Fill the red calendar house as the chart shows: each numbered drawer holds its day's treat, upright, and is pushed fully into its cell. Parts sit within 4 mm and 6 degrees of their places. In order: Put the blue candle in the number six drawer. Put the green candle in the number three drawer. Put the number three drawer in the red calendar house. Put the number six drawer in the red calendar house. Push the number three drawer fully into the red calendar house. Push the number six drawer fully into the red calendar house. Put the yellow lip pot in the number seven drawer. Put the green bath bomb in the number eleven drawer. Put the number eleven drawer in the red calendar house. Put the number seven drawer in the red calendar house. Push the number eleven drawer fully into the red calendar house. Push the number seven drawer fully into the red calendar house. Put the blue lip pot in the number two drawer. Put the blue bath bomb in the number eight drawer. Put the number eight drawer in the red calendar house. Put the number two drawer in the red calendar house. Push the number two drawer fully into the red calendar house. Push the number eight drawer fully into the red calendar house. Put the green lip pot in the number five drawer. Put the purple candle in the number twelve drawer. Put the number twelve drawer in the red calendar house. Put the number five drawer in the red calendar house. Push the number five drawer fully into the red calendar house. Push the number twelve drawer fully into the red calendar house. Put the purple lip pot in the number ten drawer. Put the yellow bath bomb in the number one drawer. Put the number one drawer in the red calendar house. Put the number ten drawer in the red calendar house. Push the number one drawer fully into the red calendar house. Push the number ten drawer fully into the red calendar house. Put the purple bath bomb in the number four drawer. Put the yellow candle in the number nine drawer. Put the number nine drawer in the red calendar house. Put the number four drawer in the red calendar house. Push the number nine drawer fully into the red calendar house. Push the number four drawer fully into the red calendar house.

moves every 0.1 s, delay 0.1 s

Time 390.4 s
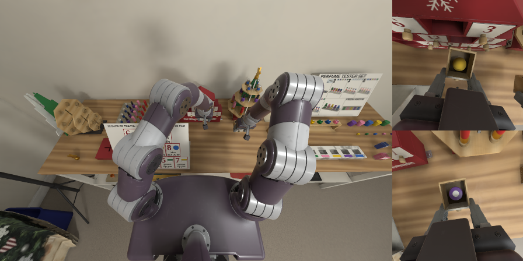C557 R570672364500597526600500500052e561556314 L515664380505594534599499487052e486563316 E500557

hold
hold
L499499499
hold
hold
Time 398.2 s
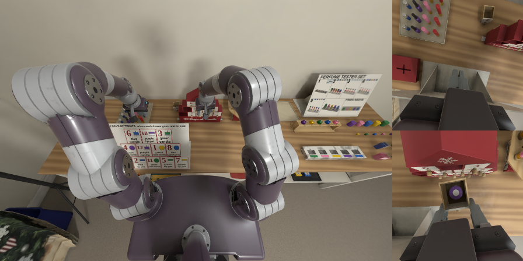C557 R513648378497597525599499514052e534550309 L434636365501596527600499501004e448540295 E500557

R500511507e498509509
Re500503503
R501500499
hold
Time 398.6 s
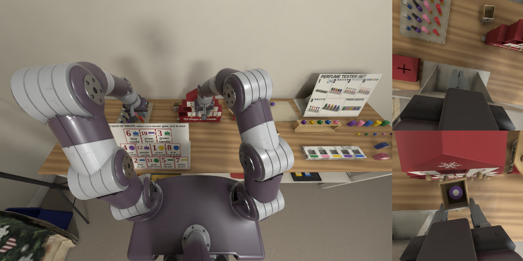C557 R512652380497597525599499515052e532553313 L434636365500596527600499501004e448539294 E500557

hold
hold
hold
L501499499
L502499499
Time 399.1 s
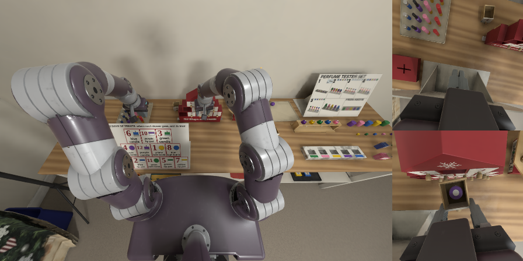C557 R512652380497597525599499515052e532553313 L434636365500596527600499501004e448539294 E500557

R501499499
hold
L501499499
hold
R501499499501500500500
R501499499503500499500
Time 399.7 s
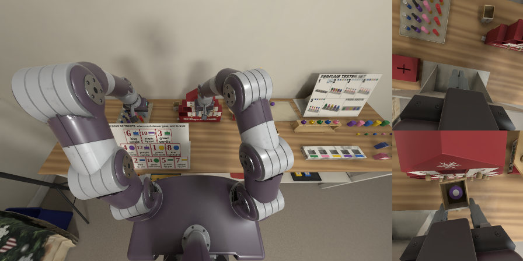C557 R513652380497597525599499515052e533553313 L435636365500596527600499501004e448539295 E500557

R500500498505500497500
R500500498506500496500
R500501498507500496500
R500501498507500496500
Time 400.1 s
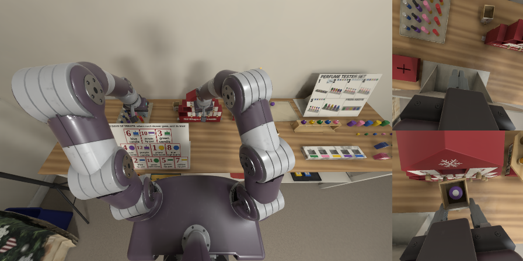C557 R513653380500595531599495514052e532553312 L435636365500596527600499501004e448539295 E500557

R500500498507500496500
R500500498507500496500
R500500498506500497500
R500500499504500498500
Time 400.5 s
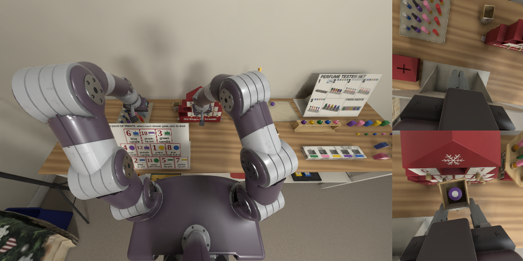C557 R512653380506591540598488514052e530553309 L435636365500596527600499501004e448539295 E500557

hold
R501499499498500501500
R502498499495500504500
R502498499494500505500
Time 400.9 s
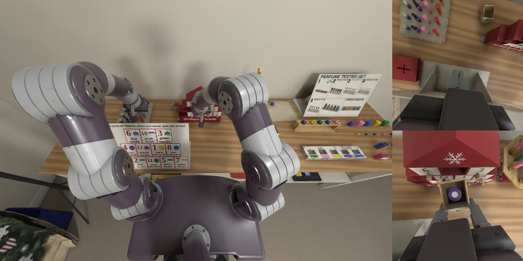C557 R512653380507590543598486513052e529553309 L435636365500596527600499501004e448539295 E500557

R502498500495500504500
R501497500495500504500
R501497500495500504500
R501498500495500505500
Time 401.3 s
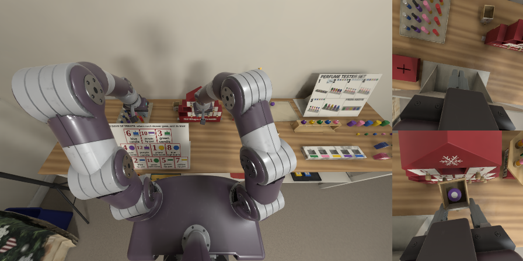C557 R513653380501594535599494514052e531552311 L435636365500596527600499501004e448539295 E500557

R501498499495499504500
R501499499497499503500
R501498499499500501500
hold
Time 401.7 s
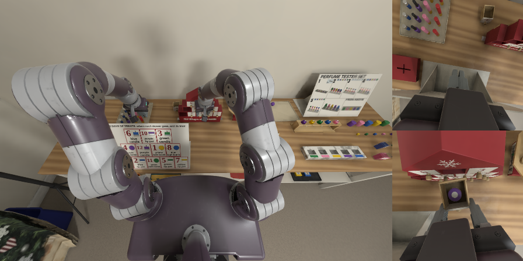C557 R513653380496596529599500515052e533553312 L435636365500596527600499501004e448539295 E500557

hold
R500499499
hold
hold
R501499500498500501500
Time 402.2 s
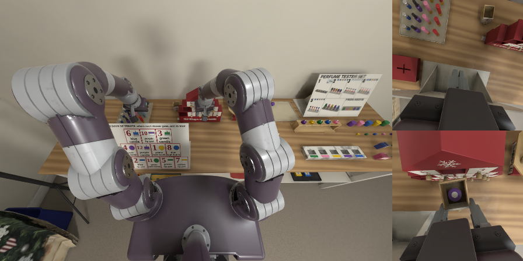C557 R513652380496596529599500515052e533552312 L435636365500596527600499501004e448539295 E500557

R501498500495500503500
R501498500493500503500
R501499500494500503500
R501498500496500502500
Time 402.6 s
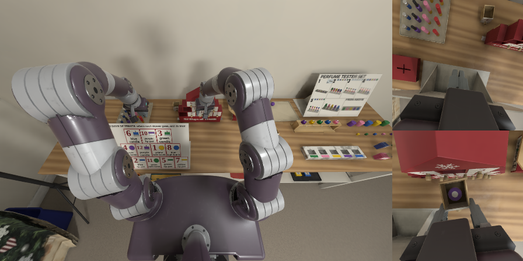C557 R513652381493597521599504515052e534553314 L435636365500596527600499501004e448539295 E500557

R501499499499500501500
R500499499503500499500
R500500498505500497500
R500501497506501497500
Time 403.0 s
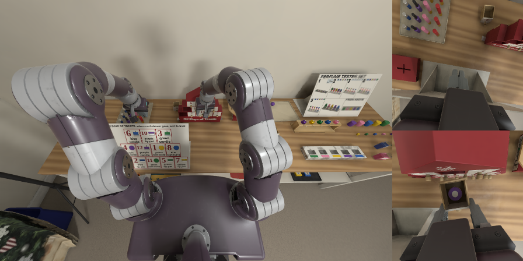C557 R513652381492597522599504515052e534554315 L435636365500596527600499501004e448539294 E500557

R500501498506500497500
R500499499504500498500
hold
hold
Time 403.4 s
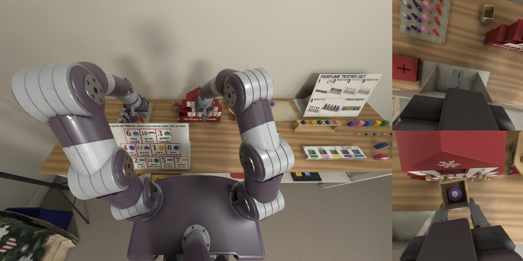C557 R513653380496596528599500514052e533553313 L435636365500596527600499501004e448539295 E500557

hold
hold
R501501500504500501500
R500502502508500501500
R499502503509500501500
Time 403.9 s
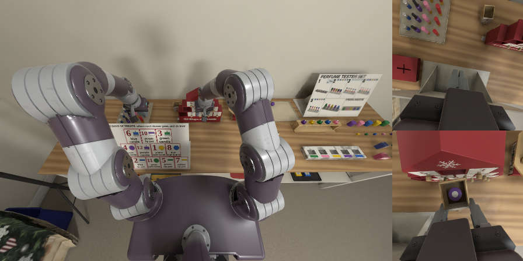C557 R513653381496595531599500514052e533553312 L435636365500596527600499501004e448539295 E500557

R499502504507500501500
R500501505504500501500
R500500507
hold
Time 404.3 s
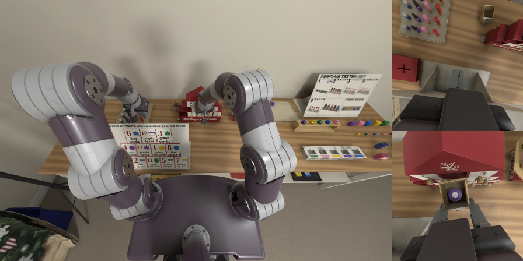C557 R512654383494592539599500514052e532553312 L435636365500596527600499501004e448539295 E500557

R501499501
R503500500
R504502500500501500500
R503502501498503500500
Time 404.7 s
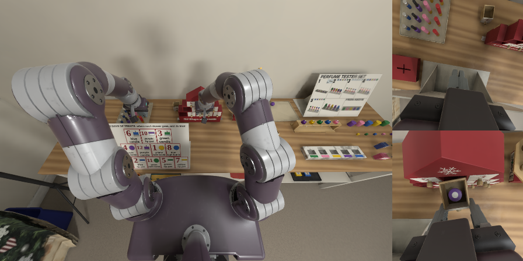C557 R513655384495592539599500514052e533554313 L435636365500596527600499501004e448539295 E500557

R501499501496505500500
R499498502494507500500
R498497504494508499500
R497496505494507499500
